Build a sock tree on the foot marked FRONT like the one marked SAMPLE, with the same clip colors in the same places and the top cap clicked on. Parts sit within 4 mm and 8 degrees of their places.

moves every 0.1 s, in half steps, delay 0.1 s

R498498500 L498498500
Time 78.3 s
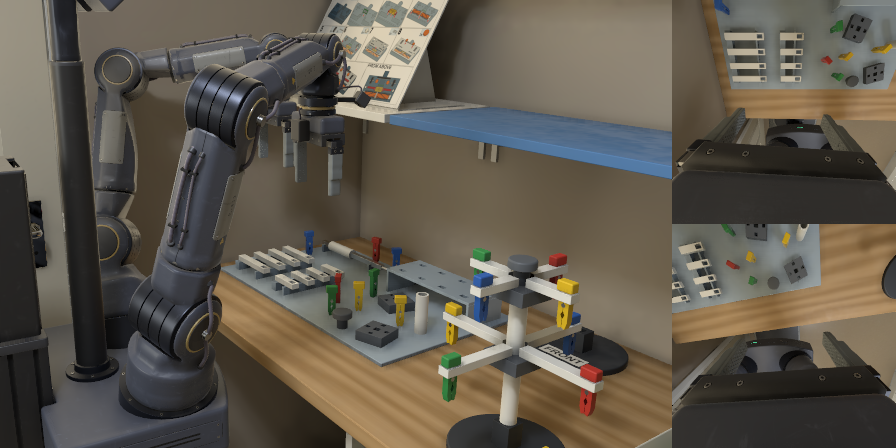C516 R496575564500600500552500414110e467531493 L472577629500600500552500414110e395531618

R498494500 L498494500
R498484500e502484502 L498484500e502484500
R496468500e500466500 L498468500e500466500
R496454500e500454500 L496454500e500454500
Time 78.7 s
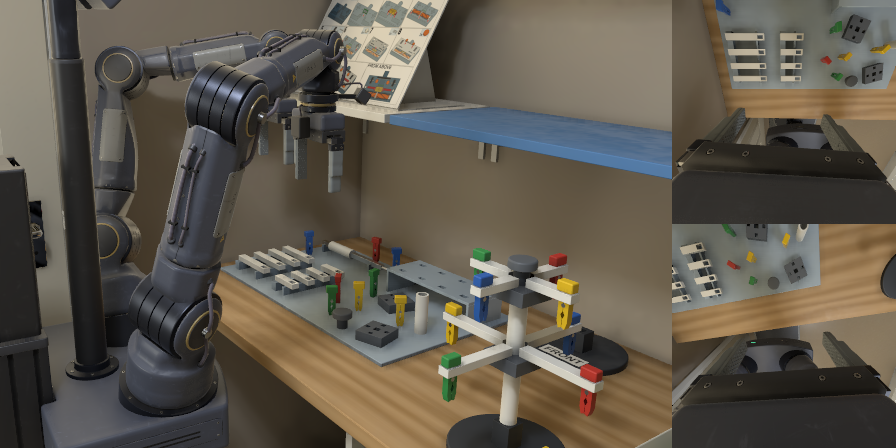C516 R496573564500600500552500415110e467530493 L472574629500600500552500414110e395530618

R496444500e502454502 L496444498e502454500
R498446500e502456504 L498446498e504456500
R498450500e502458502 L498450500e504458500
R498456500e502458502 L498458500e502458500
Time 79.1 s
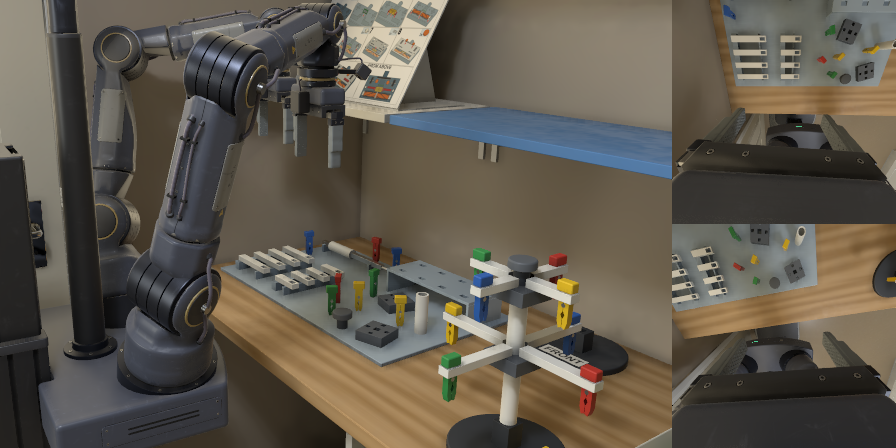C516 R496561564500600500552500414110e467519493 L472562629500600500552500414110e396519618

R498456500e500456500 L498456500e502456500
R498458498e500456500 L498456500e500456500
R498458498e500458500 L498458500e500456500
R498458500e502458500 L498458500e500456500
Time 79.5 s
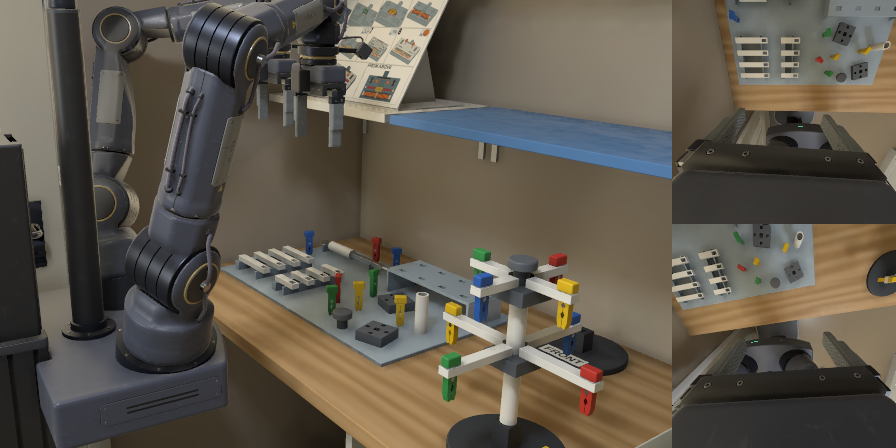C516 R496553564500600500552500414110e467512493 L472554629500600500552500414110e396512618

R496466500e500458500 L496466500e500458500
R496480500e500468500 L496480500e498468500
hold
R498498500 L498498500
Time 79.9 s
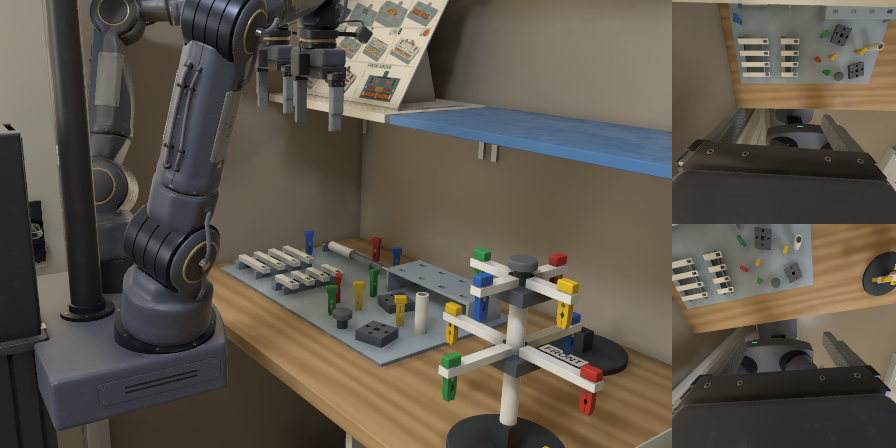C516 R495548564500600500552500415110e466503493 L472549629500600500552500414110e395503618

hold
hold
hold
B500498498
B501490492
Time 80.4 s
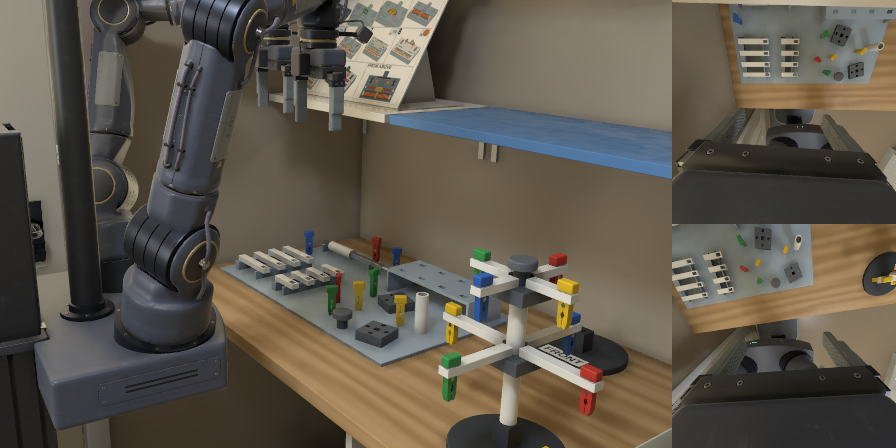C516 R496548564500600500552500414110e467503493 L472549629500600500552500414110e395503618

B501480482
B501468472
B501458464
B502449456
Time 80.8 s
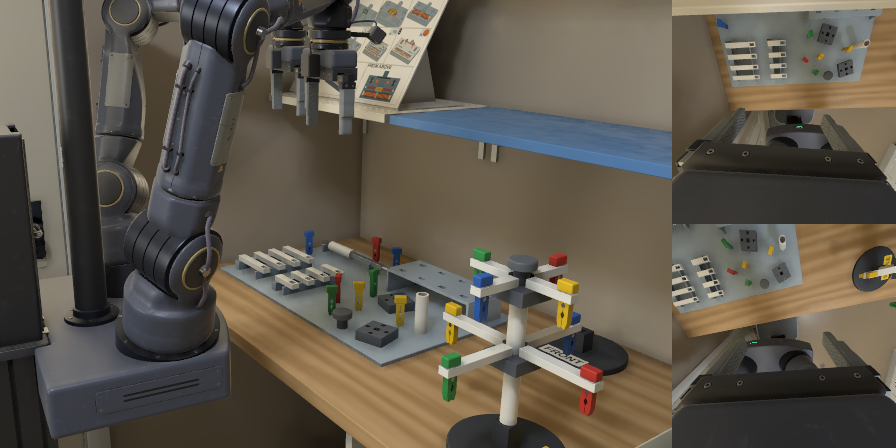C516 R502548551500600500547500412110e468503484 L482549618500600500546500411110e403503612

B501443449
B501436443
B501433441
B501430440
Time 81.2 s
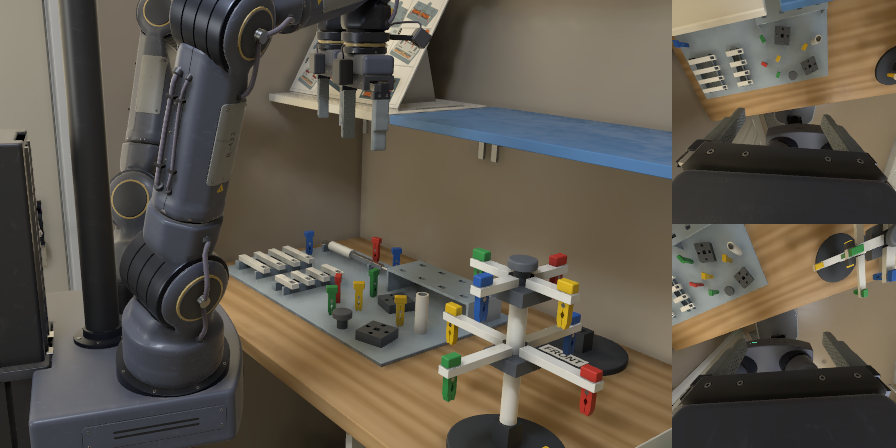C516 R517548510500600500531500405110e472503447 L508549579500600500531500405110e431503585

B500428437
B500431440
B501434441
B501440447
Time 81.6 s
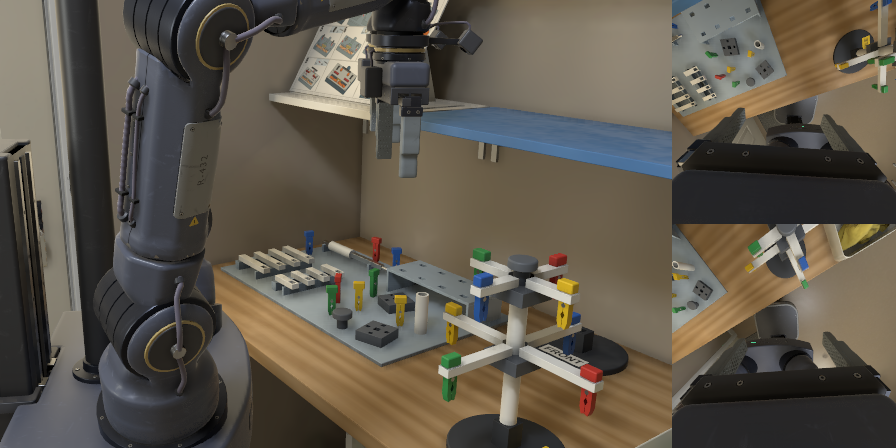C516 R523548470500600500516500401110e470503419 L526549539500600500515500401110e448503562

B501445452
B501454460
B501463467
B501474477
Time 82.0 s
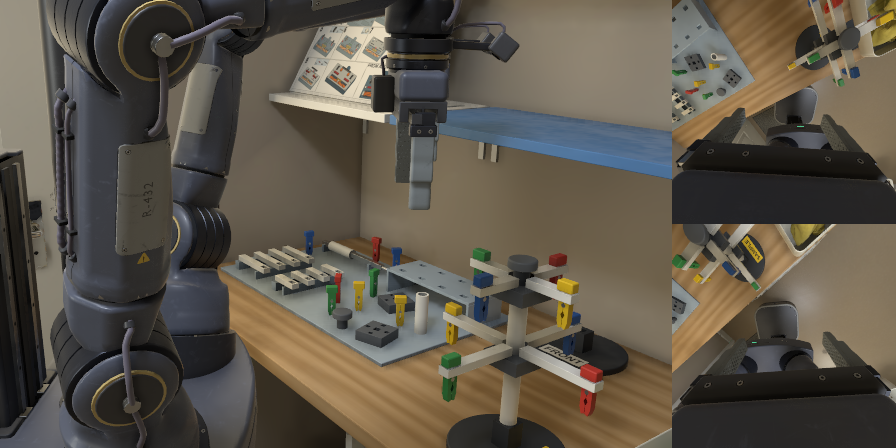C516 R524548436500600500502500400110e464503392 L536548504500600500502500400110e462503535

B501484486
hold
hold
hold
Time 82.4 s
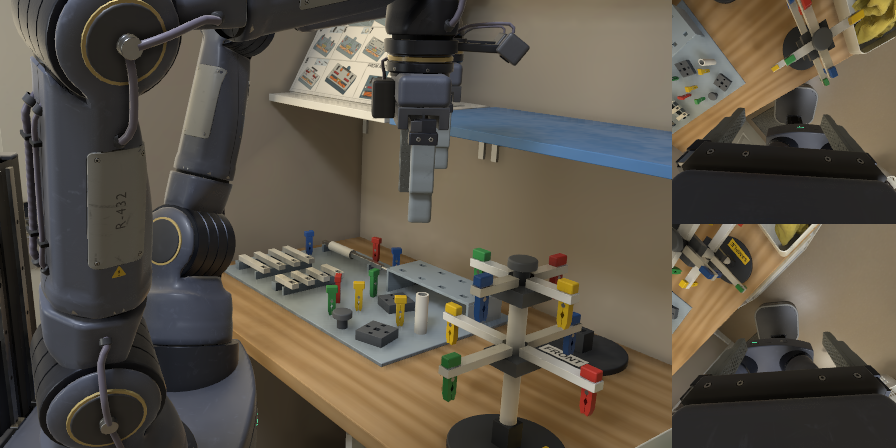C516 R524548428500600500499500400110e461503383 L538549496500600500499500400110e466503526

hold
hold
hold
hold
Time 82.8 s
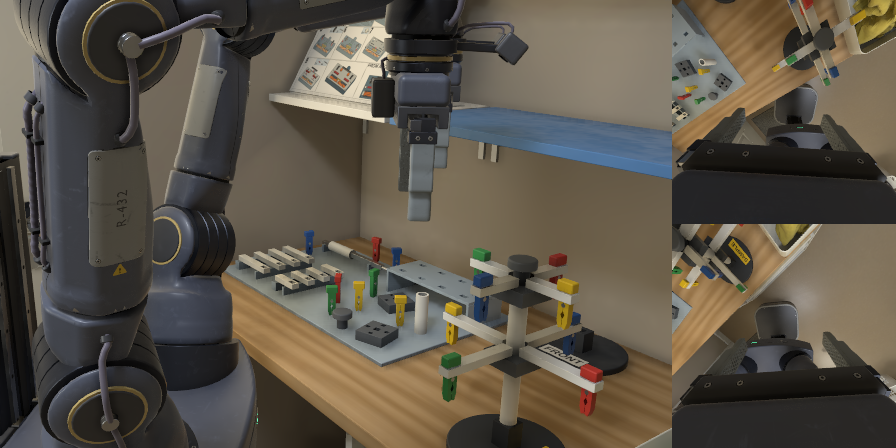C516 R524548428500600500499500400110e461503383 L538549496500600500499500400110e466503526

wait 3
L496498502
hold
hold
L496498500
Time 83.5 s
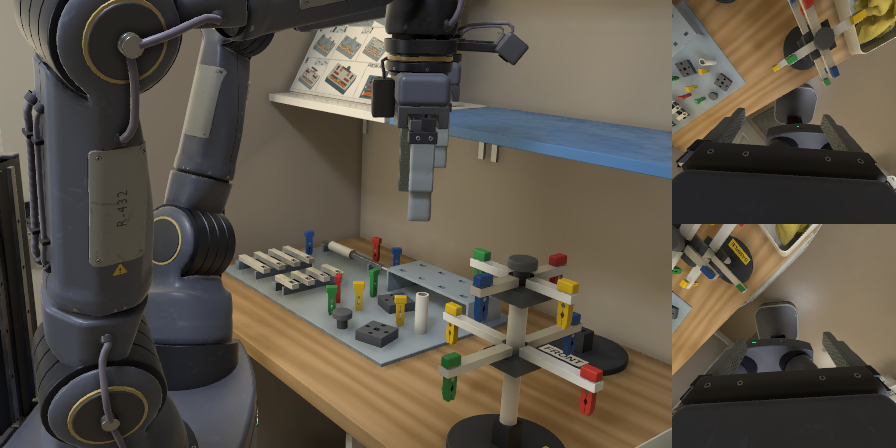C516 R524548428500600500499500400110e461503383 L537548496500600500499500400110e466503527

hold
R496500500500498498500 L500502502
R487506494501488492500 L514522514
R477510487500474482500 L535544526500496496500
R476512485504458468500 L556568541500488486500
R477510487509446461500 L571580551501482474494
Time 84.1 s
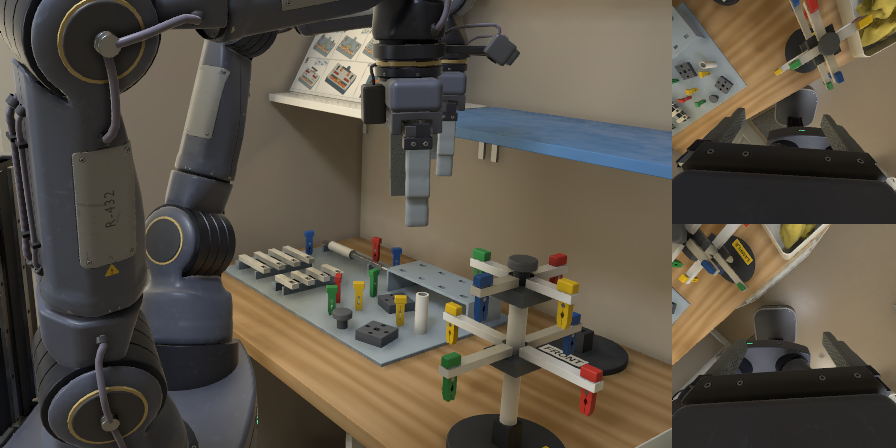C516 R521549427506600501508500400110e456503380 L541553499501600500500500400110e468503527

R477510491513440457500 L581588560504474462500
R475508493517438458500 L585586561505470456480
R475508493521440462500 L585584563508468453500
R474506495522446468500 L585580563512468453464
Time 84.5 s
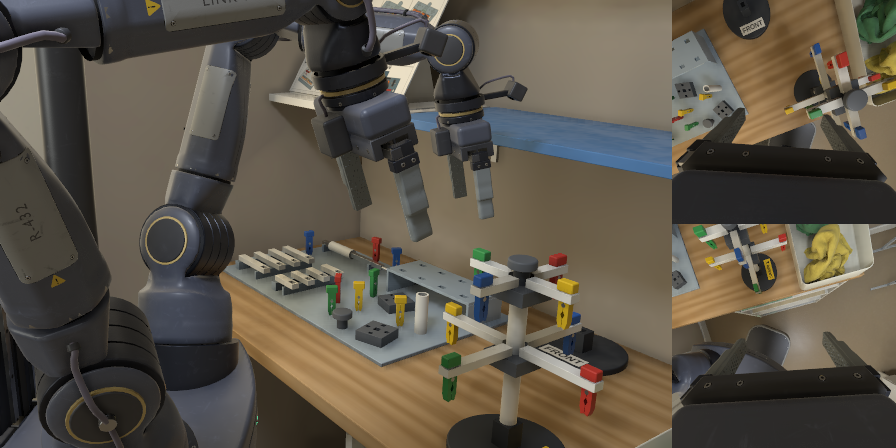C516 R516552425533592521552500415110e429509370 L559573512527596506519500402106e469504528

R475508493519462478500 L587580565514466453500
R475508493512476487500 L589578565516466454474
R484506496505488495500 L585576566519468456500
L583576566521468458491
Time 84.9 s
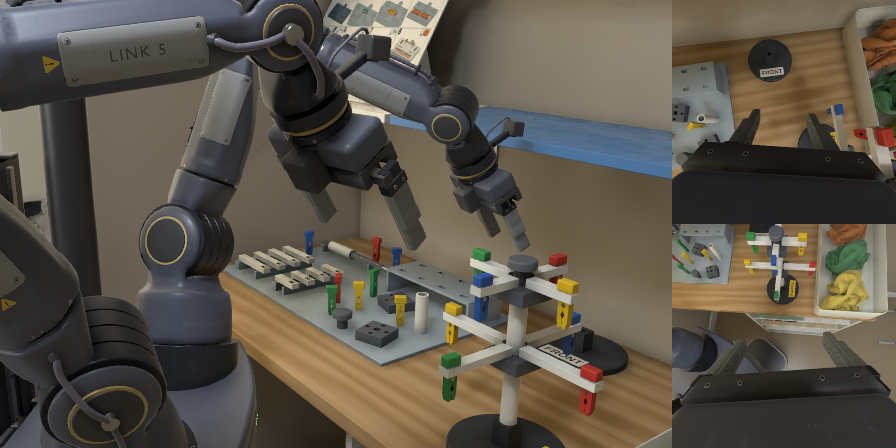C516 R512553424538584539571500430110e420514367 L575588524549584522540501408060e477506524

L585576564518474466500
L585574561515482474500
L583578562510490485500
R496498500 L583582562503496492500
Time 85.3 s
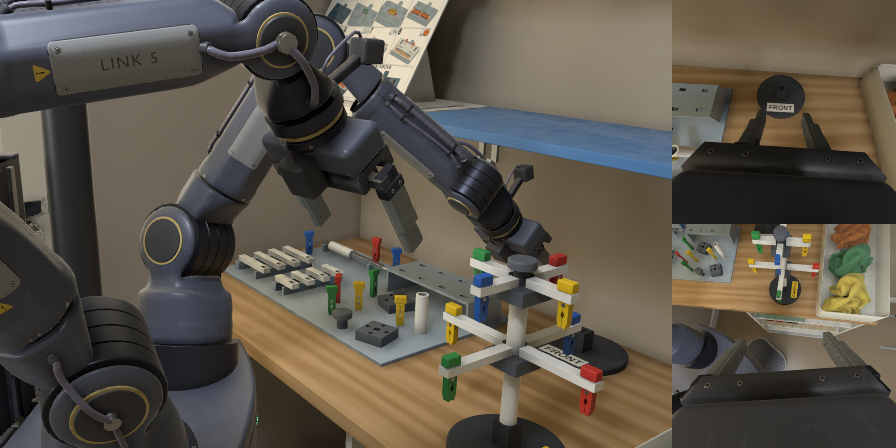C516 R512554423538583540572500431110e419514366 L595606539562566543557501418051e503519504

L585582564500498496500
L581580560
L574574553
L565564546
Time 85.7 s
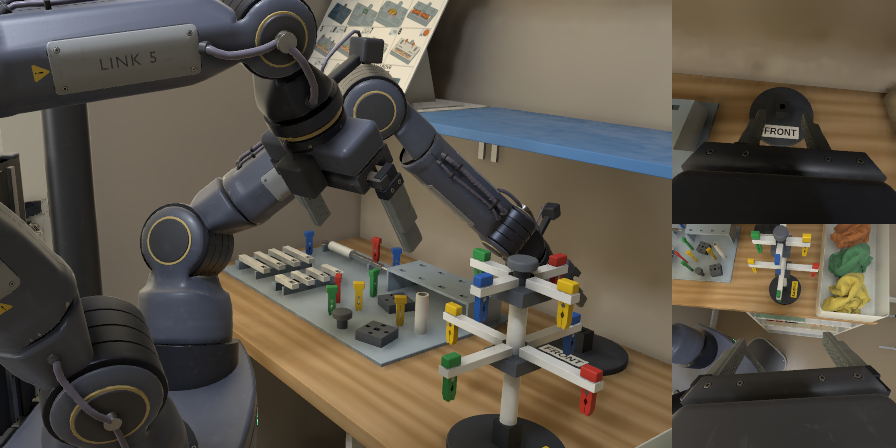C516 R512553423538583540572500431110e419515366 L612624552562565545558500419051e520537510

L550550536
L533534524
L519518512
L509510505
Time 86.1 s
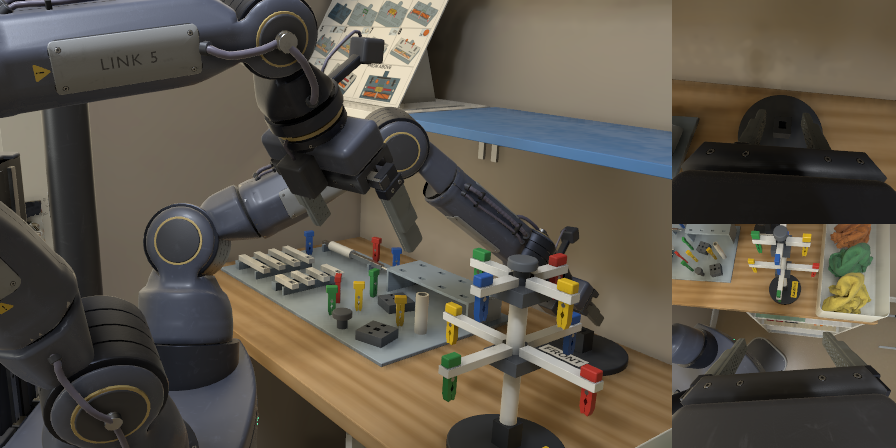C516 R512553423538583540572500431110e419515366 L621633559562564545558500419051e525547516

hold
hold
hold
L498498502
hold
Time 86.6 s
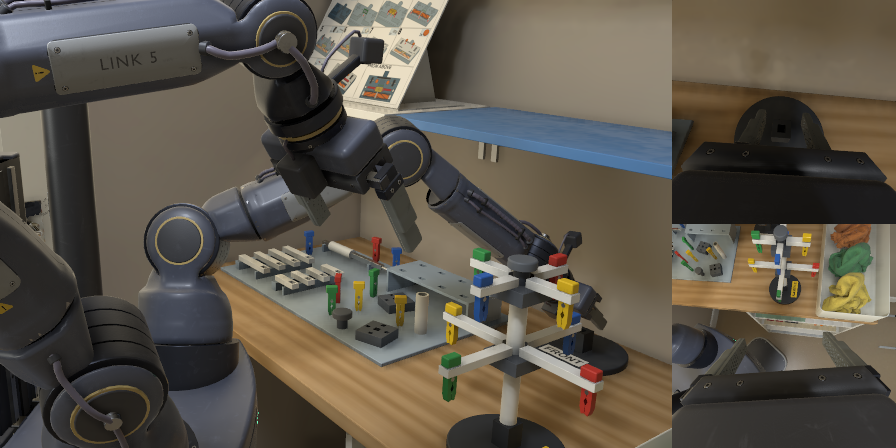C516 R511553423538583540572500431110e419515366 L623635559562564545558500419051e526549517

hold
hold
R496498500
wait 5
R496500502
hold
hold
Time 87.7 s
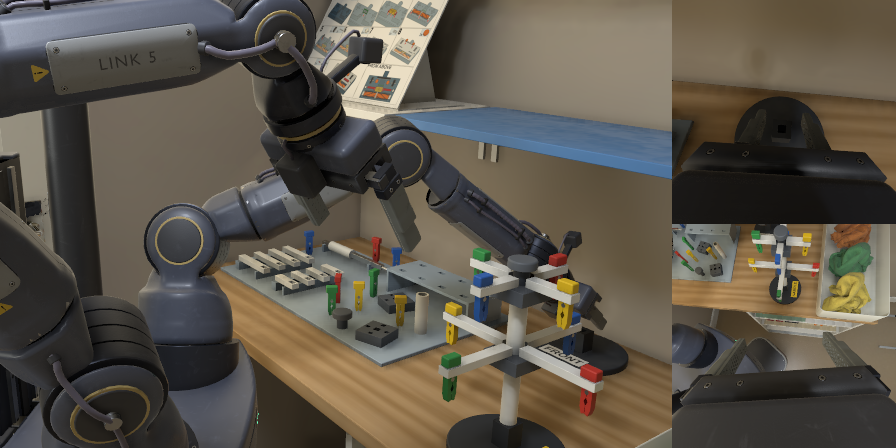C516 R511553423538583540572500431110e419515366 L623635559562564545558500419051e526550517

R498498500
L498500500
L498516500500502500500
L498534502
L498544502
L498540500
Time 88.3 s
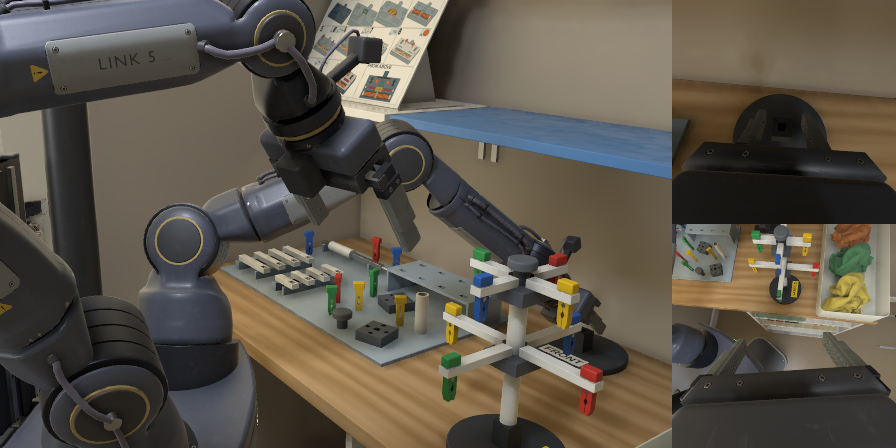C516 R511553423538583540572500431110e419515366 L623638560563564544557500418051e527552516

L498530500
L498522500
L498512500
hold
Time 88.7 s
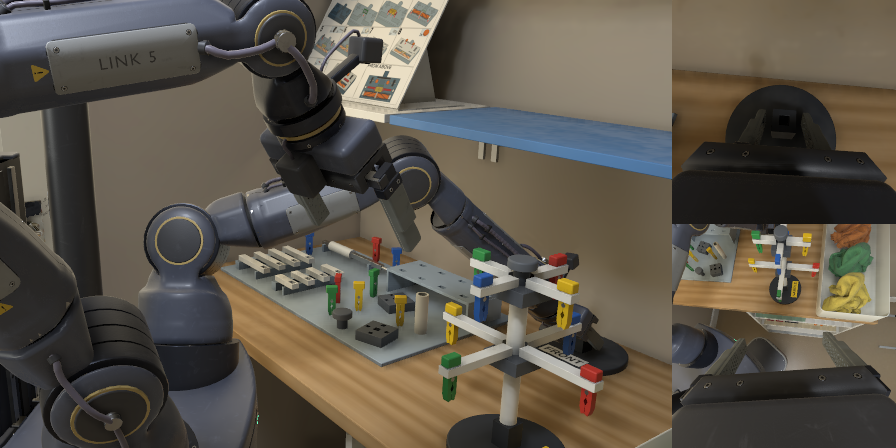C516 R511553423538583540572500431110e419515366 L623646560563564544558500418051e529557514

hold
L498496500500502500467
hold
hold
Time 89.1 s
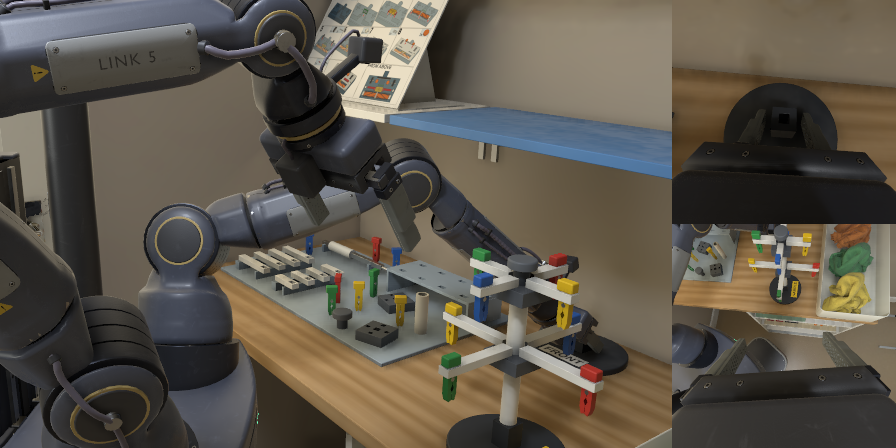C516 R511553423538583540572500431110e419515366 L623646560563564544557500418051e529558513

hold
hold
hold
hold
L498494500
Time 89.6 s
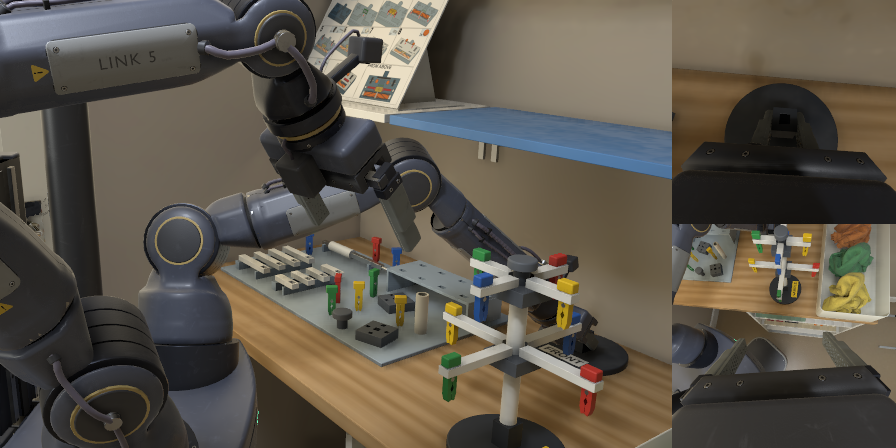C516 R511553423538583540572500431110e419515366 L623646560563564544557500418030e529558514

L498488500
L498482500
L498474500
L498466500
L498458498
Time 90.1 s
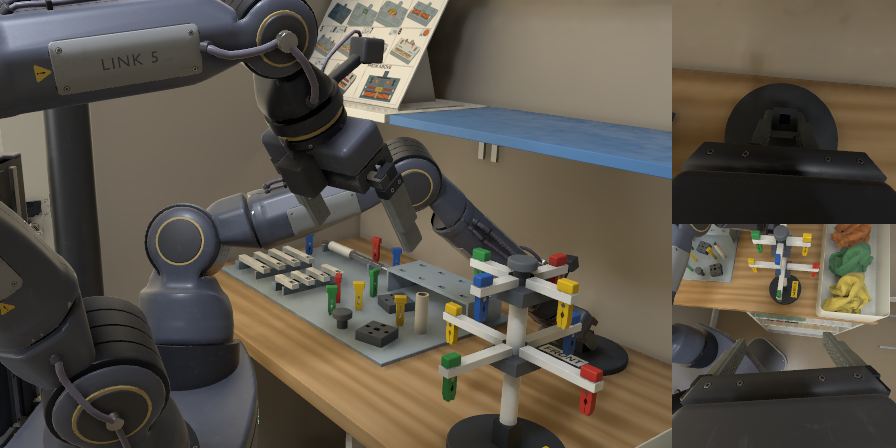C516 R512553424538583540572500431110e419515366 L623646560562565544557500418030e529557514

L500458500
L497458494
L497468496
hold
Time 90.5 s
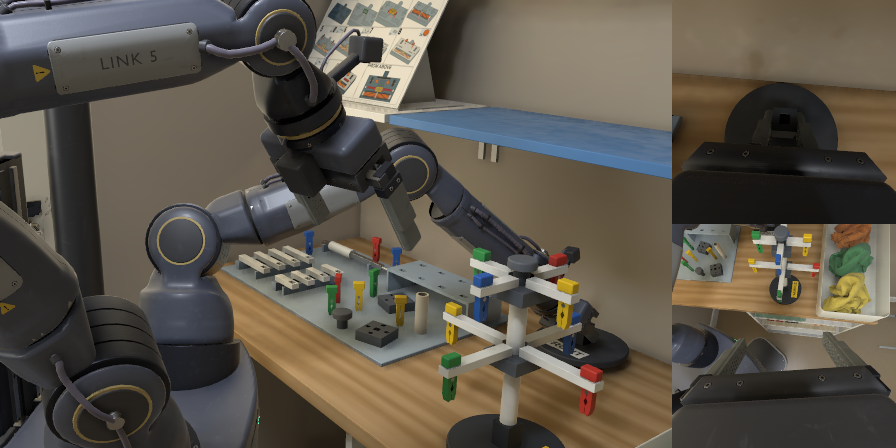C516 R511553424538583540572500431110e418515366 L622642560562565543557500418030e527554516

hold
hold
hold
hold
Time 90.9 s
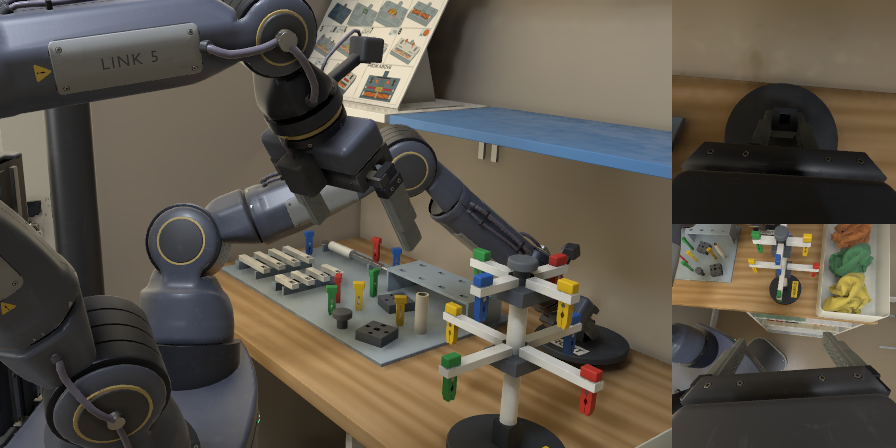C516 R511553424538583540572500431110e418515366 L623641560562565543557500418030e527553516

hold
hold
L498480496
hold
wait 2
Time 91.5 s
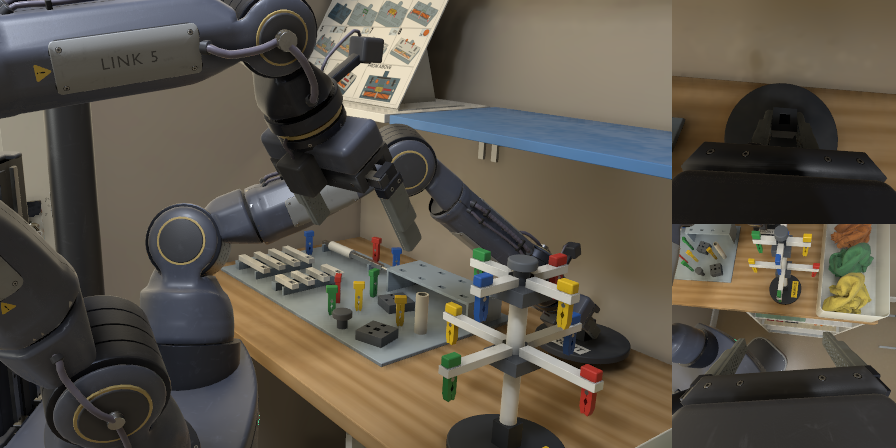C516 R511553424538583540572500431110e418515366 L623640560562565543557500418030e527553517

L480472485
L461462473502502496500
L446452461502504496500
L440452461502506498500
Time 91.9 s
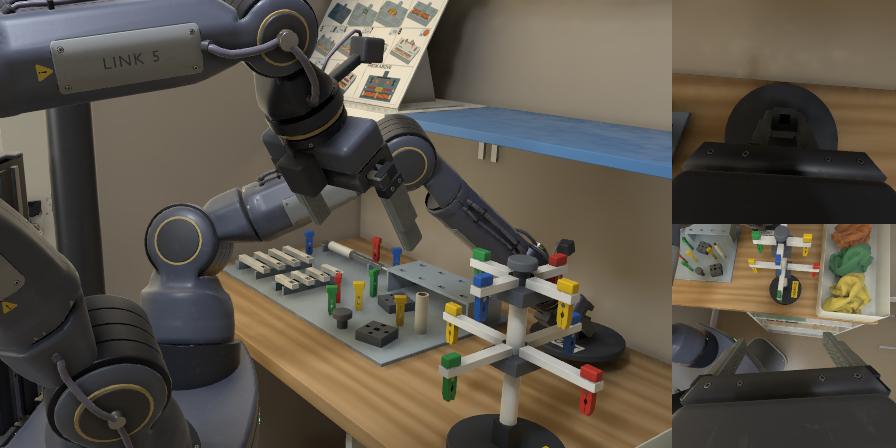C516 R511553424538583540572500431110e418515366 L618637556564565542556500417030e526549511

L434452462502508500500
L430446461502508498500
L428438459502508496500
L425436457502510496500
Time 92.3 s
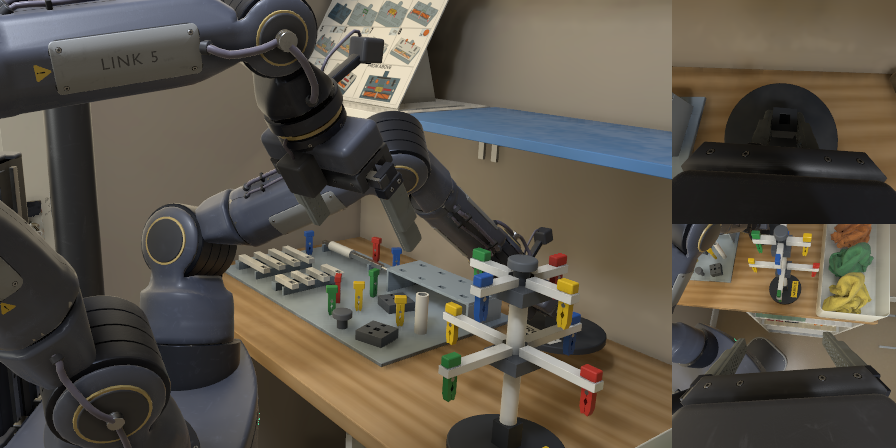C516 R511553424538583540572500431110e418515366 L605630548566565537550500413030e521545485

L428444463502508498500
L437452468502506498500
L450460476
L462470483502502496500
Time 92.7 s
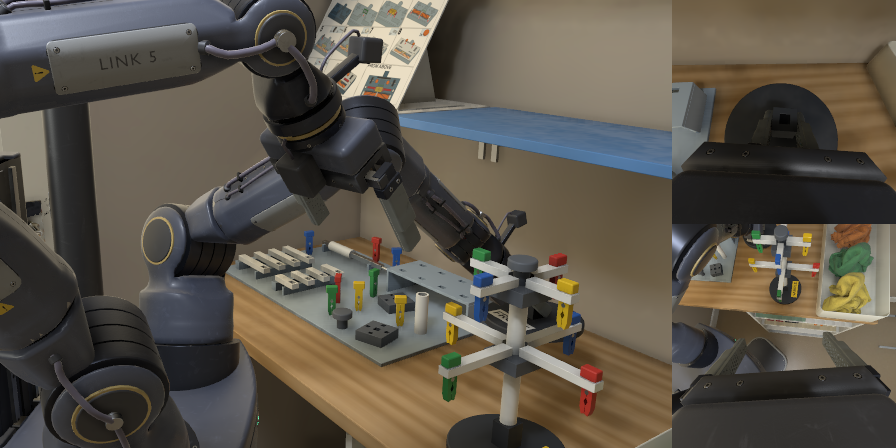C516 R511553424538583540572500431110e419515366 L592621539568565533544500410030e511539472

L475476493e484500478
L482480496e491502489
L488482497e495500495
hold
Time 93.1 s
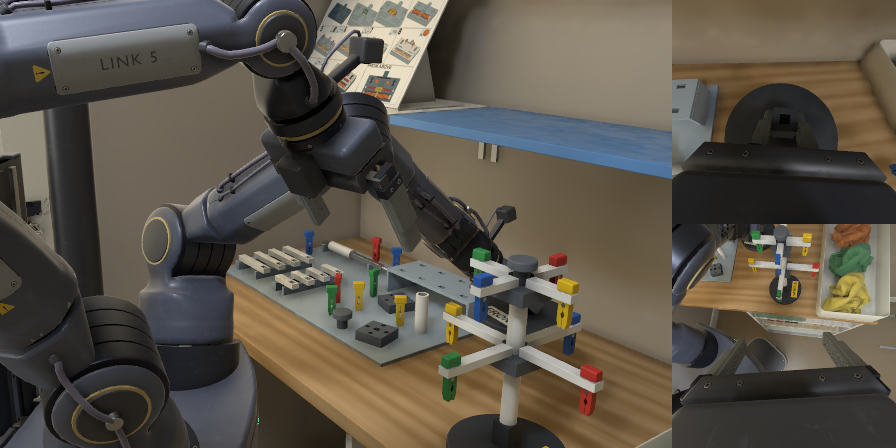C516 R511553424538583540572500431110e419515366 L589619537569565533543500410030e508537467

hold
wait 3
L494488501
hold
L494488501
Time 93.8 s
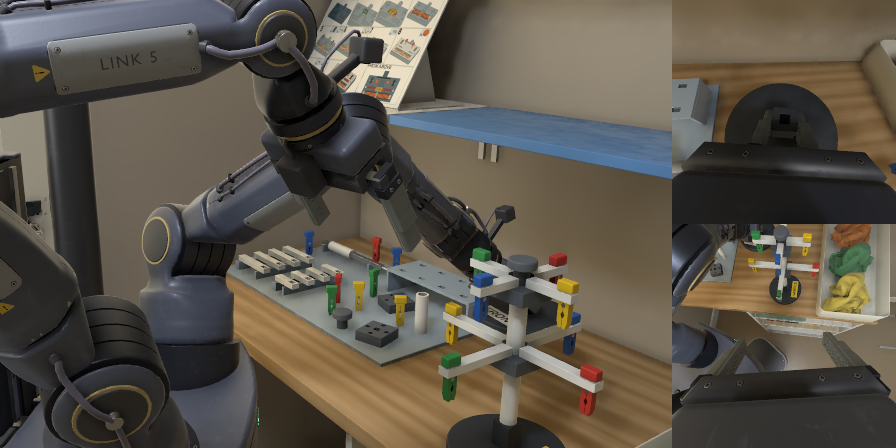C516 R511553424538583540572500431110e419515366 L588619537569564533544500410030e507537466

hold
hold
B498503500
B492511500
B484523500
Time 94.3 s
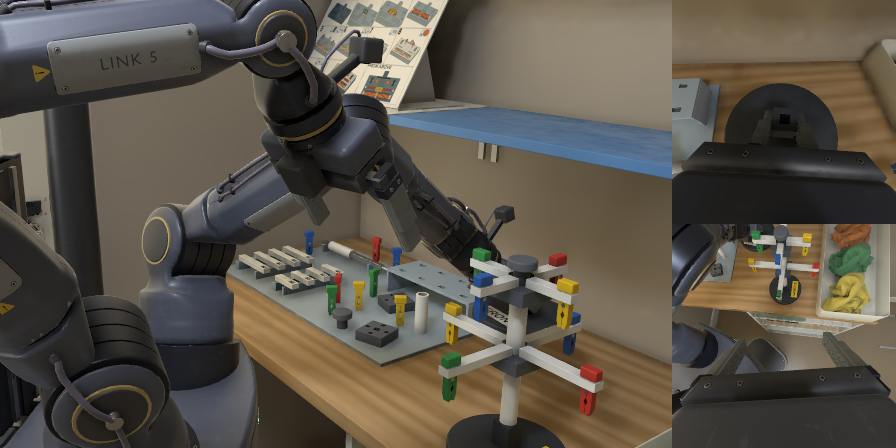C516 R511553424538583540572500431110e418515366 L588619538569565534544500410030e507538467

B476534500
B470543500
B466549500
B464552500
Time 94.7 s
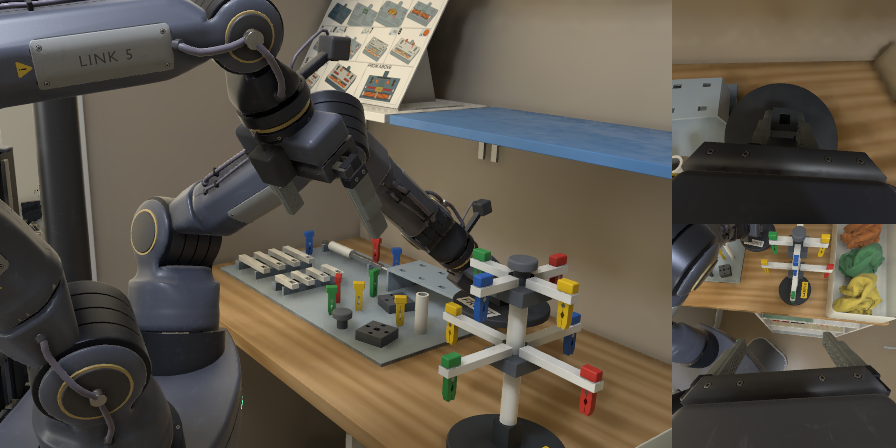C516 R502553436538583540572500431110e409515379 L579619551569564534544500410030e499537479

B465550500
B469545499
B474537499
B481527500
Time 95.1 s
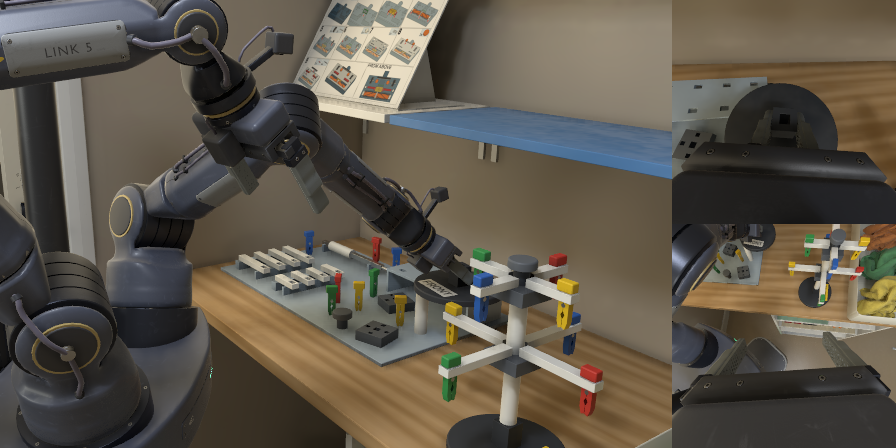C516 R488553458538583540572500431110e395515400 L565619572569564534544500410030e485538500

B489515500
hold
hold
hold
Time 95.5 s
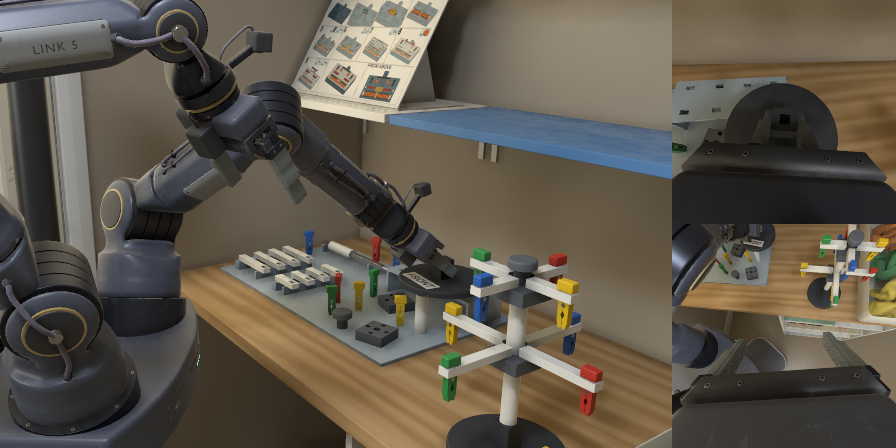C516 R483553465538583540572500431110e390515407 L560619579569565533544500410030e479538508

hold
hold
hold
hold
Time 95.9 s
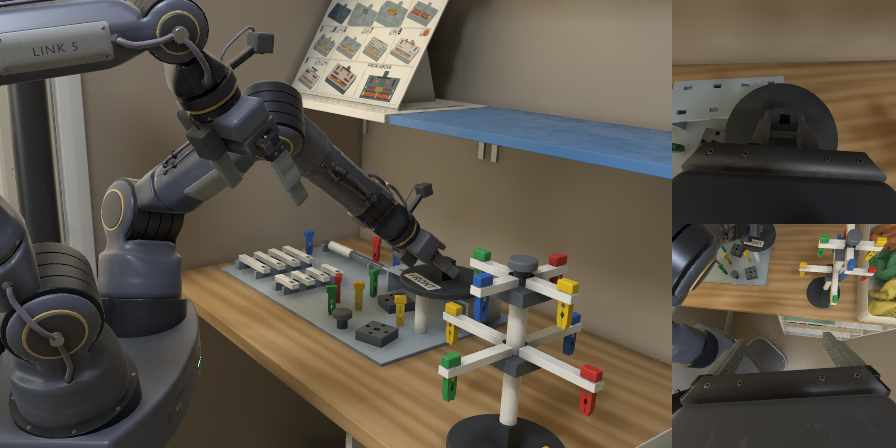C516 R483553464538583540572500431110e390515407 L560619579569564533544500410030e479537507

hold
L494488499
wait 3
L494486479
L491486455
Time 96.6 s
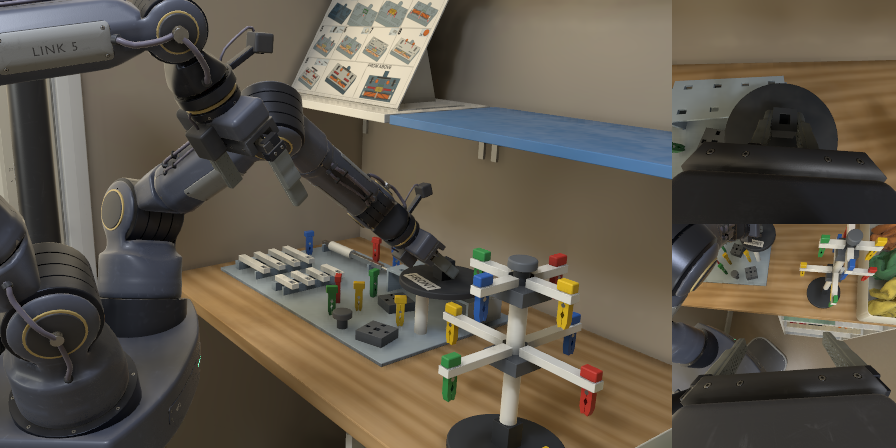C516 R483553464538583540572500431110e390515407 L560619578569564533544500410030e479538507

L484482428
L473480418e450484462
L462480417e442484459
L454482416e436486458
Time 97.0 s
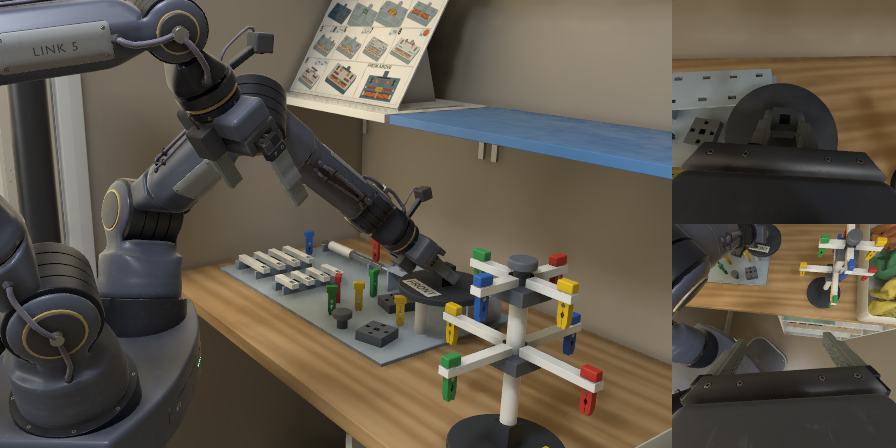C516 R483553464538583540572500431110e390515407 L558618566569564534544500410030e472535501

L449486419e435490458
L447490423e434496460
L446500427e438504460
L444506427e436510460
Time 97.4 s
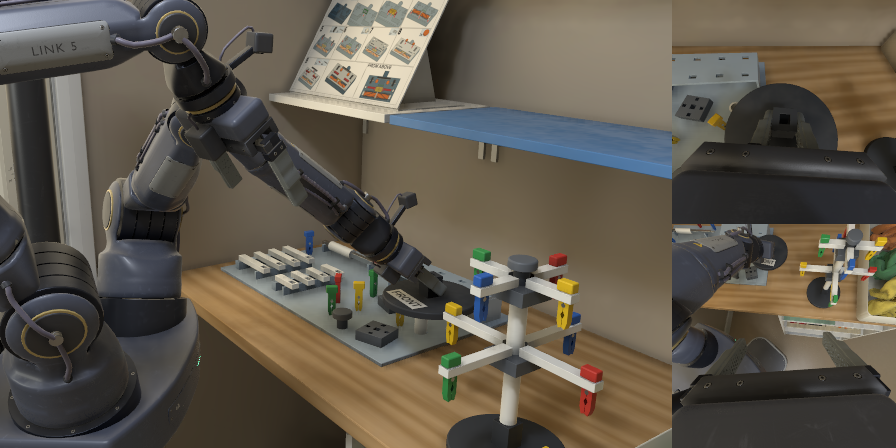C516 R483553464538583540572500431110e390515407 L549617549569564534544500410030e458532492

L444512431e438520458
L444520433
L445530437
L449540442
